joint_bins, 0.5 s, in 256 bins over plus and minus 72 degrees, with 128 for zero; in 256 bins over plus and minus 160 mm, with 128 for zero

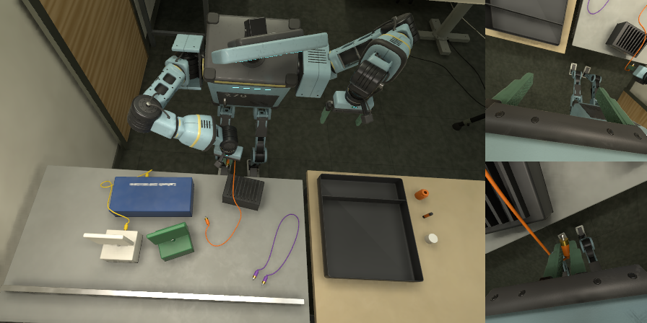R joints 133 21 -118 124 -87 63 -71, 356 -68 79, -1 0 -100, -19 -98 0, 13. L joints 21 135 35 108 142 -96 37, 351 306 433, 0 0 -100, 0 -100 0, 110. Torso joints 425. Base. Camera 913 -42 1234, -44 3 -90, -4 100 5

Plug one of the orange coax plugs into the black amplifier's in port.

123 120 129 118 128 128 127 0 128 128 128 128 128 128 128 255 128 128 128 128
